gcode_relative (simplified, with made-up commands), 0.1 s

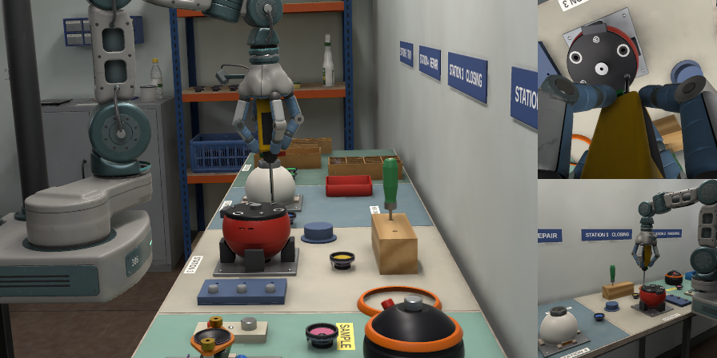R 390 255 239, 2 1 -100, 91 42 2, 38, tips 0 -29 156, 28 0 156, 0 29 156, -29 0 157. Base. Camera 506 -1195 467, -8 98 -20, 100 7 -4

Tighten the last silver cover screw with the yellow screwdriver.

G91 G1 X0.0 Y0.0 Z0.0 A0.0 B0.0 C0.0 S23.5
